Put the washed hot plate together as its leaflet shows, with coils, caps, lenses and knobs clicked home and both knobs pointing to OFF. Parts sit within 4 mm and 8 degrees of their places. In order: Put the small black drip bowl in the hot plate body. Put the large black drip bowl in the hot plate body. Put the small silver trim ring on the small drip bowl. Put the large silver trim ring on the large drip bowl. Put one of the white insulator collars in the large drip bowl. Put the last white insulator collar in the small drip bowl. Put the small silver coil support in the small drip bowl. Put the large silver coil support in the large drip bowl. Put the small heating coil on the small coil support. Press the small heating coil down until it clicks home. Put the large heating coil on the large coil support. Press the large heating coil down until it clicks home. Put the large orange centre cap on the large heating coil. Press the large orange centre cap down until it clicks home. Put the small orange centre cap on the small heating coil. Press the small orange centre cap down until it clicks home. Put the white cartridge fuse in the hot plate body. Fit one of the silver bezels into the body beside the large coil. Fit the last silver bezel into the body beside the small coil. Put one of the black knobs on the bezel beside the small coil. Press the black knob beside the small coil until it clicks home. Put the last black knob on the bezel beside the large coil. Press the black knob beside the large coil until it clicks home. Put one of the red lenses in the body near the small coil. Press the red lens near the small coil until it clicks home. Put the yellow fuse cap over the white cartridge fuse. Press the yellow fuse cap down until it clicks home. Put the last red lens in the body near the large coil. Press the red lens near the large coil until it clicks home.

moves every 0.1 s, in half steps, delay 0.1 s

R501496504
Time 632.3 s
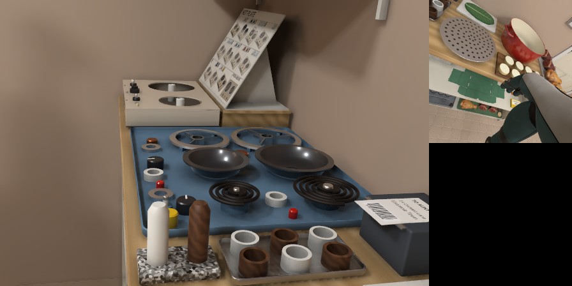C518 R438545303500600500600500492096t515488623i521606624m504606625r487607622l472604602e337511282

R501490504e498486499
R501476504e493440498
R501458502e491404496
R501446502e492392500
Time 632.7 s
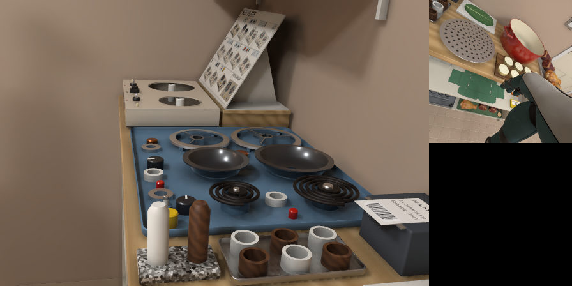C518 R437541303500600500600500492096t515488623i521606624m504606625r487607622l472604602e336500281

R501446504e494404502
R503454503e496418501
R503466503e498440501
R502466501e501448502
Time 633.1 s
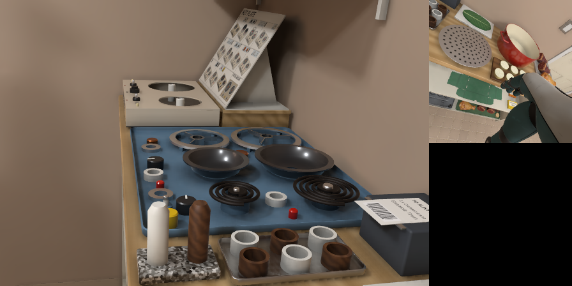C518 R437532303500600500600500492096t515488623i521606624m504606625r487607622l472604602e335482282

R502464501e501450502
R503472503e500458500
Re500476500
hold
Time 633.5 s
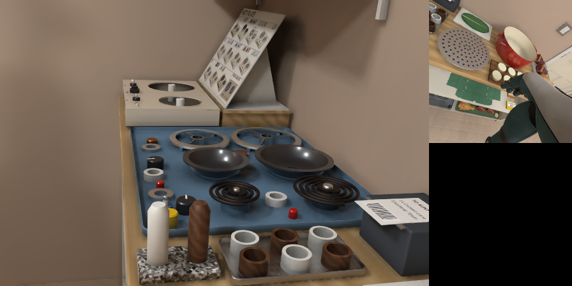C518 R438527303500600500600500492096t515488623i521606624m504606625r487607622l472604602e335472282

R501500502
hold
hold
hold
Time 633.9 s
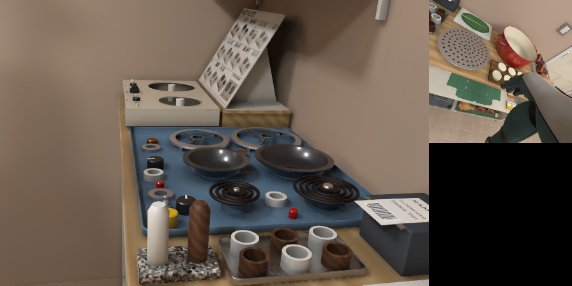C518 R438528303500600500600500492096t515488623i521606624m504606625r487607622l472604602e335473282

hold
R504498499499502498500
R506500492497504497500
R508502485496506495500
R509502481495508491500
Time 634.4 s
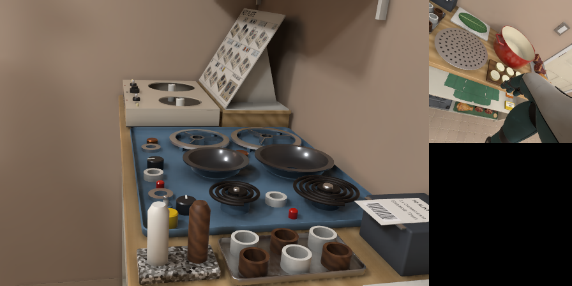C518 R438528301502600499599498489096t515488623i521606624m504606625r487607622l472604602e335475282

R510504476495510489500
R511508472495512489500
R512512470494516487500
R512514470494518487500e499592511
